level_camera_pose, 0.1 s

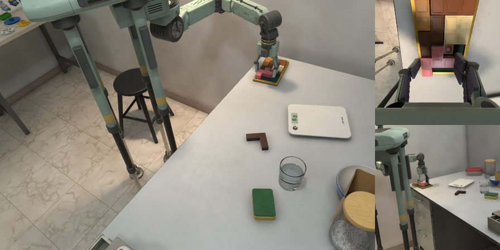R 268 830 1122, 0 100 0, 87 0 -49, 74. Base. Camera 872, -9 71 70, 99 12 0
R567708530500600500587500451074 B500500500

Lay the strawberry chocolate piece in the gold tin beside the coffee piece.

R567709531500600500587500451069
